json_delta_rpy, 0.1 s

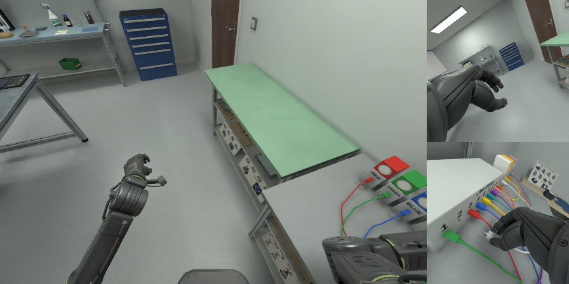R 136 -698 922, 9 -24 -97, -94 -35 0, 8, tips 12 28 105, 20 48 105, 5 49 105, -8 36 47, -18 35 42. L 466 237 1015, 52 -3 -85, -76 -47 -45, 21, tips 12 -23 104, 20 -56 105, 6 -56 105, -8 -34 55, -18 -33 50. Base. Head 0 48. Camera 131 -1 1514, 67 0 -74, 0 -100 0

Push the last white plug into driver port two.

{"right": {"position": {"x": 2.1, "y": -9.7, "z": -3.9}, "rotation": {"roll": 0.0, "pitch": 0.0, "yaw": -1.0}, "grip": 0.00}}
